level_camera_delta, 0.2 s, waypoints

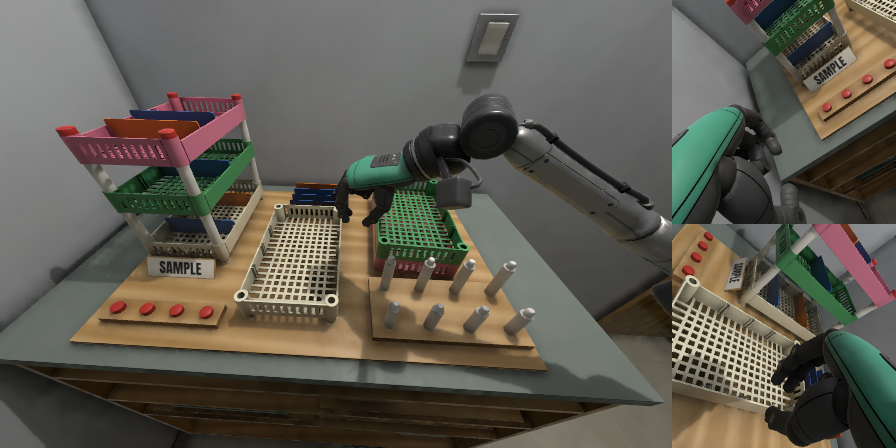R 41 248 313, -11 98 19, -93 -17 33, 21, tips 15 29 124, 23 65 125, 6 65 126, -10 40 66, -21 39 60. L -460 183 32, 0 100 0, -5 0 -100, 19, tips 17 -23 107, 17 -71 107, 7 -44 74, -10 -40 66, -21 -39 60. Base. Camera 1295, 1 64 76, 100 -1 0

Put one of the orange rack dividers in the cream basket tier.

R475560500505473499501t500500500i500500500m500500500r500500500l500500499 L499500500500500500501t500500500i500500500m500500501r500500500l500500500 B500501500
